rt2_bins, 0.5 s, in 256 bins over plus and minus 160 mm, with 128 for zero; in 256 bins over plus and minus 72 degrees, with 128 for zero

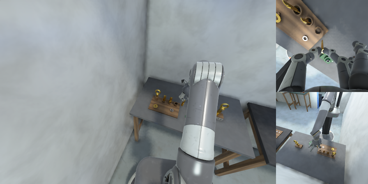R 691 -157 148, 0 1 -100, 45 -89 -1, 0, tips 0 -13 176, 30 103 172, 0 10 178, -30 108 171. Base. Camera 20 167 906, 68 9 -73, 13 -99 0

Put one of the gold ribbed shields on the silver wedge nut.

0 104 95 127 128 128 27 255 128 129 127 128 125 130 128 127 127 128 127 129 128 128 128
